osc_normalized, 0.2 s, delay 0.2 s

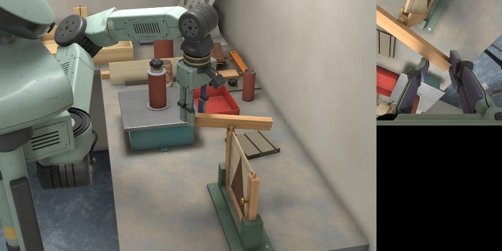R 566 9 261, 3 10 -99, -98 -21 -5, 37. Base. Camera -8 -917 889, 44 73 -52, 86 -52 0

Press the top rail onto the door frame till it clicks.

[0.002, 0.011, 0.003, 0.000, 0.000, 0.000, 1.00, 0.000, 0.000, 0.000]
